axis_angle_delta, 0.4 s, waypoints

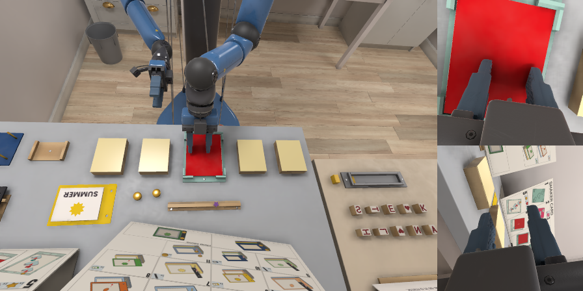R 417 -147 930, 100 0 1, -1 0 100, 40. L 567 -13 891, 40 0 -92, 1 -100 0, 42. Base. Camera 869 -24 1459, -47 11 -87, 4 99 10

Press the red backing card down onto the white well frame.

right position: 0.3 0.0 -0.1; rotation: 0.10 0.99 0.03 0.4
left position: -2.6 2.7 0.5; rotation: 0.24 0.97 -0.02 1.2; gripper: 4.2
base: 0.1 0.0 0.0
